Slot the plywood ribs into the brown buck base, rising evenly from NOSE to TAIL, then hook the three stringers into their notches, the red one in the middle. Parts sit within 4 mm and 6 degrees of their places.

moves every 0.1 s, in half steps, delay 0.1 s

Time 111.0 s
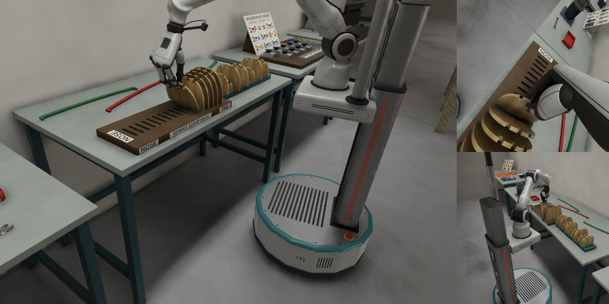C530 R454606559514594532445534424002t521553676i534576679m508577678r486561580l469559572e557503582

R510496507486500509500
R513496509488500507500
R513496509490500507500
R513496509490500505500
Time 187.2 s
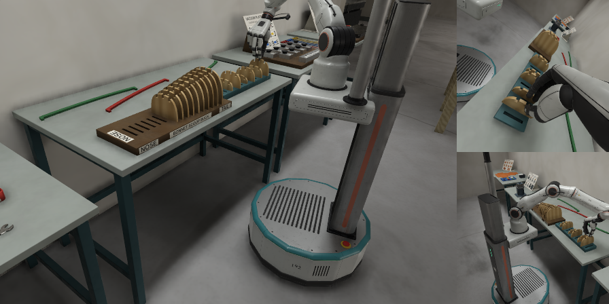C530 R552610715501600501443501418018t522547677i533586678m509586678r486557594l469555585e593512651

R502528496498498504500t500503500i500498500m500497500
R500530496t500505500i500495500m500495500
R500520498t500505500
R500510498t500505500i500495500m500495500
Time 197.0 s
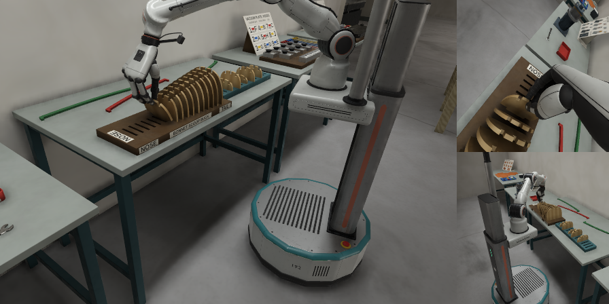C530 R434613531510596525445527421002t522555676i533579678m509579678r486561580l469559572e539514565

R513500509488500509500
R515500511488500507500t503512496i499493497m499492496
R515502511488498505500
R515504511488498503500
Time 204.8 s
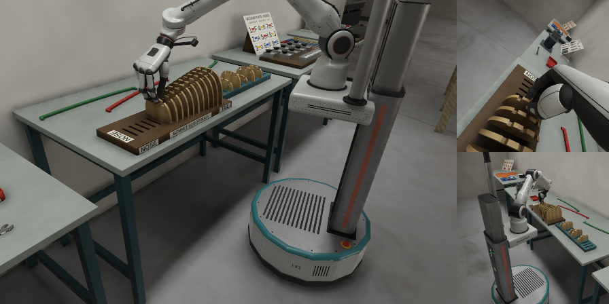C530 R437614537499600499444499417002t521555676i533579678m508579678r486561580l469559572e544505575

R504508506500498498500
hold
Rt500512496m500493497
R502502500500500500500
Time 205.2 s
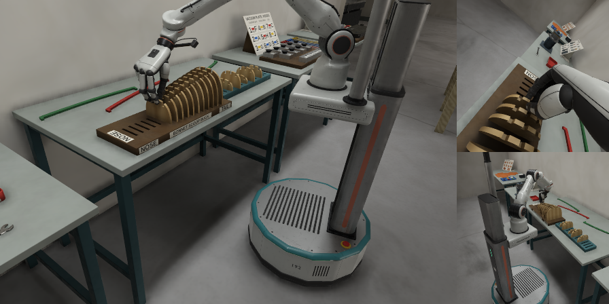C530 R437616538500600498444498417002t521555676i533579678m508578678r486561580l469559572e544506576

hold
R502498502
hold
hold
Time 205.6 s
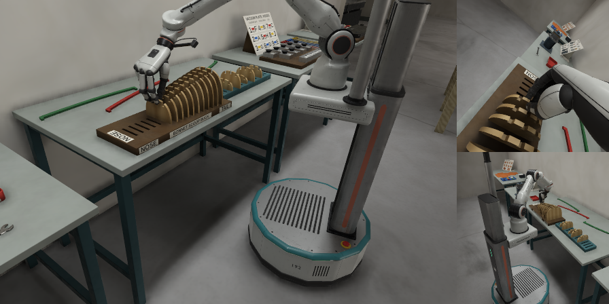C530 R437616538500600498444498417002t521555676i533579678m509578678r486561580l469559572e544506576

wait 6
Rt500507498i499496499m500496498
Rt500501500i500499500m500499500
Rt500499500i500501500m500501500r501500500l499500500
Rt500499500i500502500m500502500
Rt500498500i500503500m500503500
Rr499500500l501500500
hold
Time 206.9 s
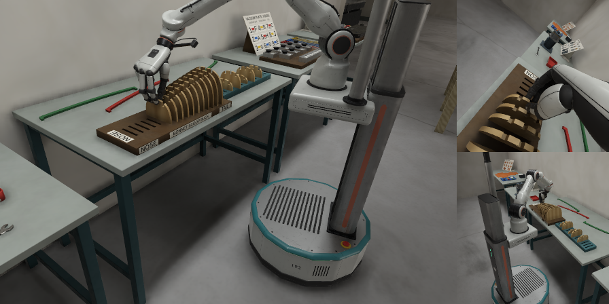C530 R437616538500600498444498417007t521552677i533581678m509581678r487561580l468559572e544506576

hold
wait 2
R502494500
R502486498
R504474500t500496500i500503500m500504500r500499502l501499502
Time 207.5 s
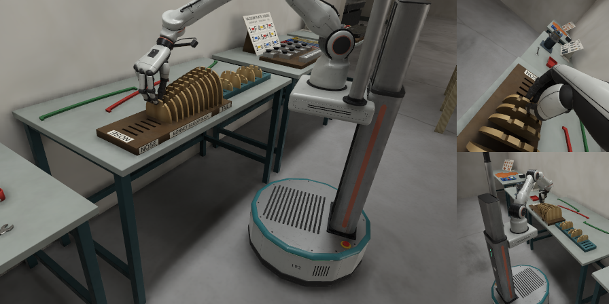C530 R437615538500600498444498417009t521551677i534582678m509582678r486560580l468559572e544506576

R506460506i500504500r500496505l502496504
R513452519t500496500r500498508l501499506
R526452537r500499505l500499504
R537458554m500501500r500500503l500499508
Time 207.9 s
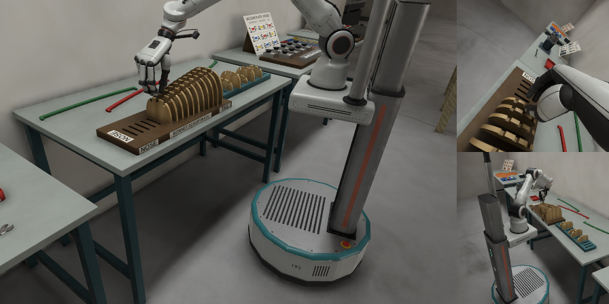C530 R439606542499600498444498417018t521547677i534586678m509586678r486558587l469557578e549500577

R548464571r500500503
R555472581l501499505
R559474587r500500503l501500502
R559476587502500498500r500500503
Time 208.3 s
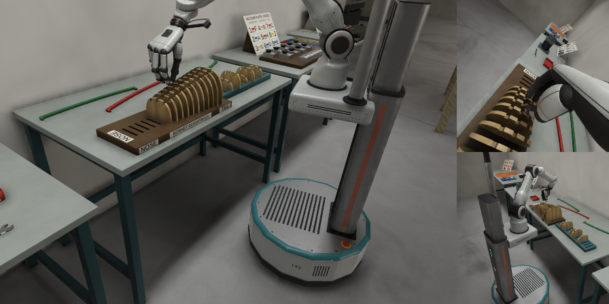C530 R448600556499600497444497417018t521547677i534586678m509587678r486558590l469555584e556493582

R559478585r500500503
R559480587r500500503
R557478587
R559478587502500498500
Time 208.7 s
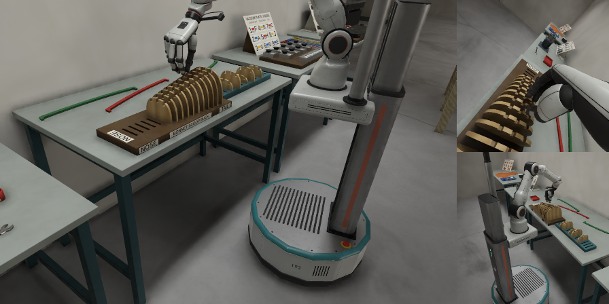C530 R461595575498600498444497417018t521547677i534586678m509587678r486557593l470555585e566486588

R559480585
R559484585
R559488587
R559494587
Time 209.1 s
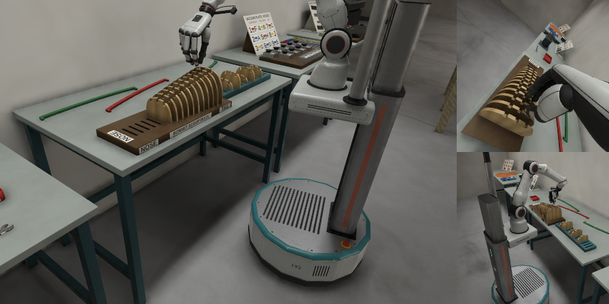C530 R474591597498600498444497417018t521547677i534586678m509587678r486557594l470555585e576482594

R559502589
R559510589504498498500
R559520585
R559526585
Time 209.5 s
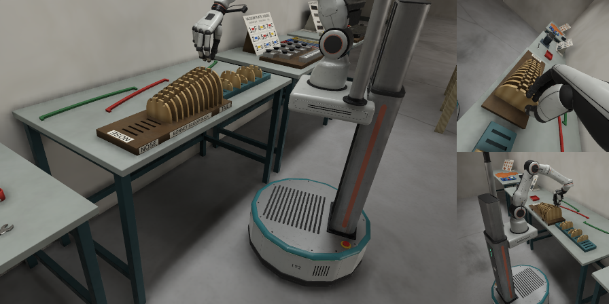C530 R485592614498600499444498417018t521547677i534586678m509587678r486557594l470555585e580481598

R557530587
R557532585
R557532585
R555530581
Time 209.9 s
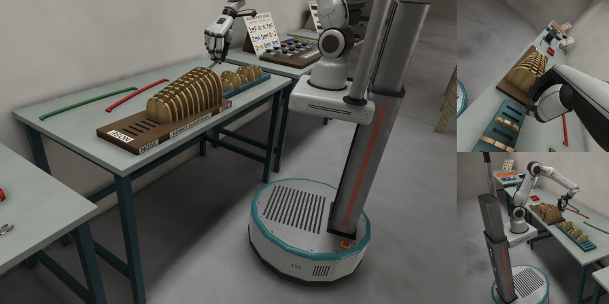C530 R497599633498600499444498417018t521547677i534586678m509587678r486557594l470555585e581482605

R552532579
R548536571
R539538556
R526536539
